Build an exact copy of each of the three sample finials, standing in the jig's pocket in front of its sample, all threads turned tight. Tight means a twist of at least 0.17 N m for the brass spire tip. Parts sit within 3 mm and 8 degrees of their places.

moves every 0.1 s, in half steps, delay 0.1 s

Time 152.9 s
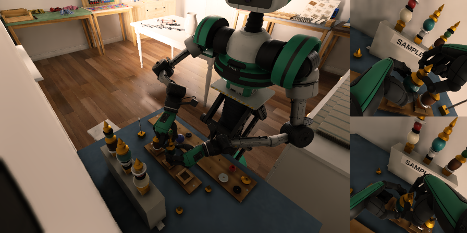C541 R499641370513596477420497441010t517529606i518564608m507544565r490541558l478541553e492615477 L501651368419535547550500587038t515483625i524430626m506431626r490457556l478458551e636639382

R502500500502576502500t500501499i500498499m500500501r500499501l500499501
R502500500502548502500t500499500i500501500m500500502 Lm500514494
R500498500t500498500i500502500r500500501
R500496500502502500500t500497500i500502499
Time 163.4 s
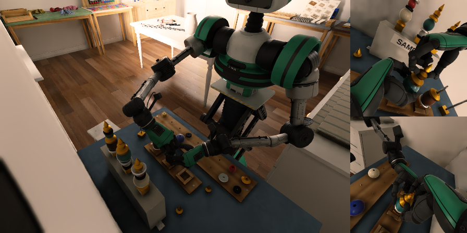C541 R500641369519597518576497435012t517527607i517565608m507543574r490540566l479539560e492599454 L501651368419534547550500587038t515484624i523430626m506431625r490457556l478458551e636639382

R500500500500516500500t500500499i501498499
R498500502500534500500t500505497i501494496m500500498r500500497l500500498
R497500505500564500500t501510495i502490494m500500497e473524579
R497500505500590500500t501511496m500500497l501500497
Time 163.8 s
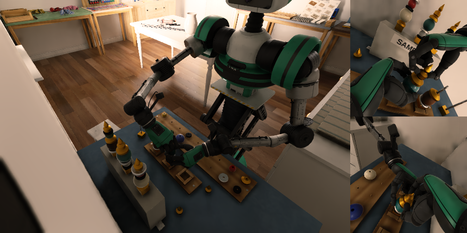C541 R500641369521597514564497424010t517528606i518563607m507543573r490540565l479539559e489602462 L501651368419534547550500587038t515484624i523430626m506431625r490457556l478458551e636639382

R499500506500604500500t501512496i502487495m500500497r500500497
R501500506500606500500m500500497l501501497
R503500506498604500500t501512495m500500497r500500497e505530566
R505502503500604500500i502487494m500500497r500500497l500500498
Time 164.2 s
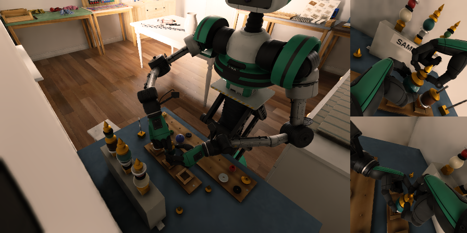C541 R499641370525597497499498400010t517528607i518563608m507543569r491540561l479540556e486607480 L501651368419535547550500587038t515484624i523430626m506431625r490457556l478458551e636639382

R505502503500606500500m500500497l500500498
R502502502500610500500m500500497r499501497l500500498
R502502502500610500500
R502502500500610500500t501510496i502489495m500500498l500500498
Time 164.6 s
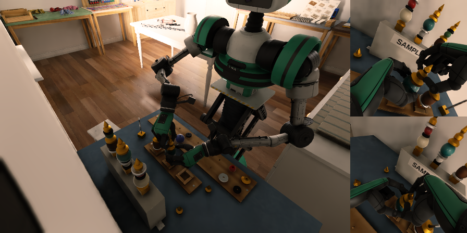C541 R500641370517596480432497426010t517529607i518563608m507543566r490540558l479540553e492615478 L502651368419535547550500587038t515484624i523430626m506431625r490457556l478458551e636639382

R502500500502590502500t501504498i501495498m500501500r501500500l501500500
R502500500502562502500t500499500i500501500m500500501r501499501l500500501
R500498500502532502500
Rt500498500i500502500
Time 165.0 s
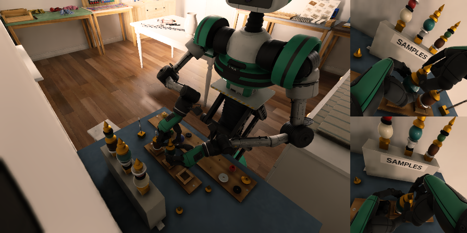C541 R499641369504596473404497472011t517528607i518564609m507544565r491540558l479540553e498619468 L502651368419534547550500587038t515483624i523430626m506431625r490457556l478458551e636639382

R500498500502492502500t500497500i500502499
R500498500502472502500t499495500i499505500m500500501r500500501
R498498500502442500500t499493500i499506499m500500504r500500502l501499502e466482547
R498500500500412500500t500497500m500500506r499501505l500499504
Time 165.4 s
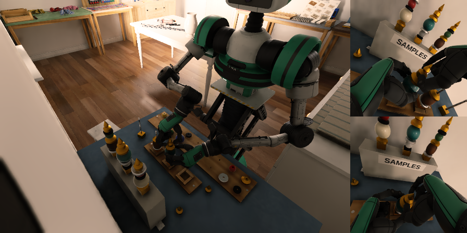C541 R499641369506597475407496463017t516524607i517568608m507543566r491540559l478540553e495617472 L502651368419534547550500587038t515484624i523430626m506431625r490457556l478458551e636639382

R498500500500394498500m500500506r499500505
R500498500500390498500m499500504l500500504
R498496498498392498500m499500503r500500502l500500502
R497498496498394498500r500500502
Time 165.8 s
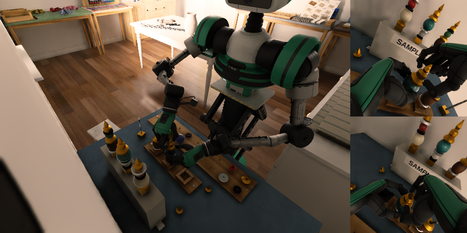C541 R500641369521597487454498411021t517522607i517572607m506543573r490540564l478539558e488610481 L501651368419535547550500587038t515484624i523430626m506431625r490457556l478458551e636639382

R497498496498394498500l500500501
R499496496497390496500
R501498496497388496500
R503498493498390498500t500501499i500499500
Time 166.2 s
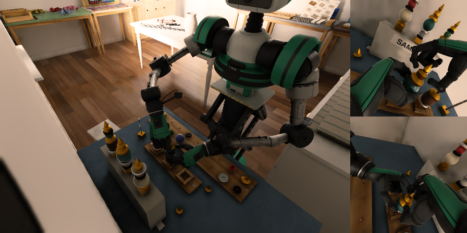C541 R499641370525597505527498404021t517522607i517572607m506543574r490540566l478539559e488605470 L501651368419535547550500587038t515484624i523430626m506431625r490457556l478458551e636639382

R505498495498410498500t501505499i501495500
R506498497500436498500
R502500502500464500500t500504500i500495500
Ri500495500
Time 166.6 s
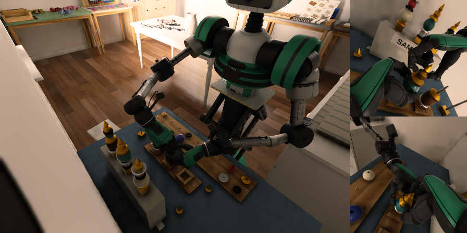C541 R500641369520596517574496433014t517526606i518567607m506543574r490540566l478539559e492600454 L502651368419534547550500587038t515484624i523430626m506431625r490457556l478458551e636639382

Rt500502500i500495500
Rt500502500i500495500
R500500500500512500500t500499500i500499500
R500500500500528500500t500504498i501495497m500501498r500501498l501500499
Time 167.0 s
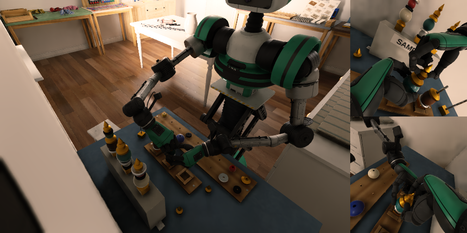C541 R500641369519597517576496435011t517527607i518564608m506543574r490540566l478539559e492600455 L501651368419534547550500587038t515484624i523430626m506431625r490457556l478458551e636639382

R498502502500556500500t501509496i502491495m501500497r500500497l501500497
R497500505500586500500t501512495i502489494m501500497e470528598
R497500507500602500500t501510496m500500497r500500497
R501500506500606500500t501512495i502487494m500500497r500500497l501500498
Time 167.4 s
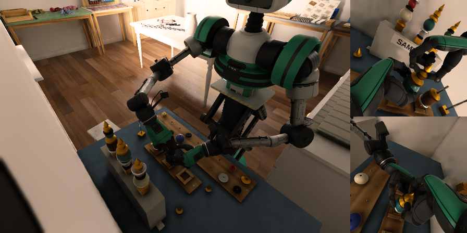C541 R500641369524597508540497408010t517528606i518564607m507543571r490540563l479539557e487605471 L501652368419534547550500587038t515484624i523430626m506431625r490457556l478458551e636639382

R503500506500604500500m500500497l501501498e498524572
R505500503500604498500m500500497r500500497l501501498e515538546
R503502504500606500500m500500497l500500498
R502502502500608500500
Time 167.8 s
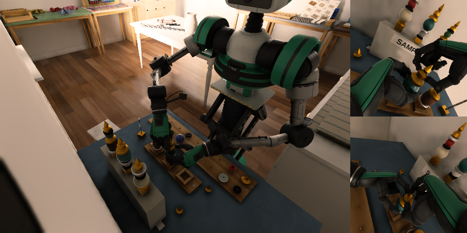C541 R500641370524597489469497405010t517529606i518564608m506543567r490540560l479540554e489611482 L502651368419534547550500587038t515484624i523430626m506431625r490457556l478458551e636639382

R502502502500610502500m500500497r500501497l500500498
R502500500502612500500
R502500500502598502500t501506497i501493497m500500499r500500499
R502500500502570502500t500500499i500499500m500500502r500499502l500500501
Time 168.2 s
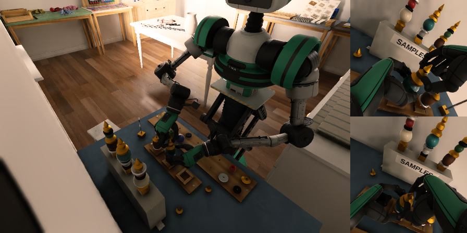C541 R499641369511596475412497452010t517529607i518564608m506543564r490541557l479540552e497619472 L501651368419535547550500587038t515483624i523430626m506431625r490457556l478458551e636639382

R502500500502540502500t500499500i500501500m500500502
R500498500502518502500t500498500i500502500
R498496500502498502500t500497500i500502499
R500498500502480500500t500497500i500503500
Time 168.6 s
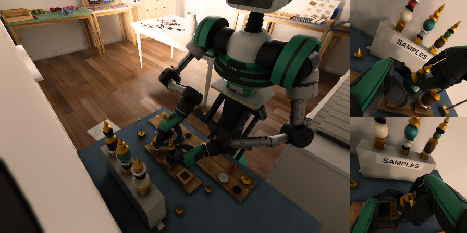C541 R499641369503596474403496475012t517527607i517566608m506543566r491540559l479540553e499620468 L501651368419534547550500587038t515483624i523430626m506431625r490457556l478458551e636639382

R498500500502452500500t499494500i499506500m500500503r500500502l500500502e471484540
R498500500500420500500t500496500m500500506l501498503
R498498500500398500500t500498500m500500506r499501504
R498498500500390498500m500500505r499501504l501499503
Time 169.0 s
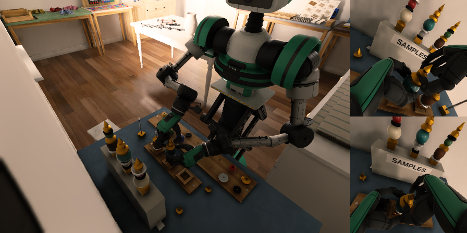C541 R500641369513597478421497439020t516522606i517571608m506543570r491540561l479539556e493616477 L502651368419534547550500587038t515484624i523430626m506431625r490457556l478458551e636639382

R498498498498388498500l500500502
R497498496498390498500r500500502
R497496496498390498500r500500502l500500501
R499496496498390498500
